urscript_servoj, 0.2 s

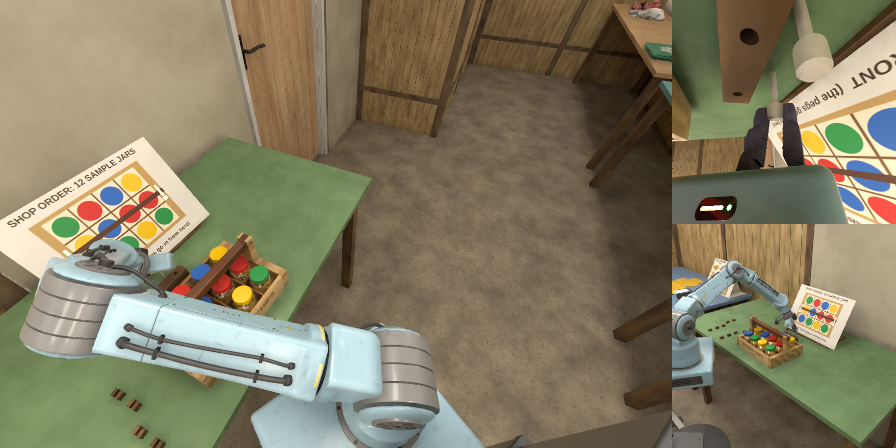R joints -53 66 -37 80 8 28 43, 664 292 62, 47 -19 -86, 38 92 0, 17. Torso joints 526. Base. Camera 5 140 752, 55 -38 -75, -57 -82 0
servoj([-0.9206, 1.1476, -0.6413, 1.3924, 0.1367, 0.4941, 0.7478])
rq_move(196)
set_torso([0.526])
set_base([0.000, 0.000, 0.0000])

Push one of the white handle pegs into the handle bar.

servoj([-0.9348, 1.0849, -0.6582, 1.4129, 0.1079, 0.5414, 0.7254])
rq_move(253)
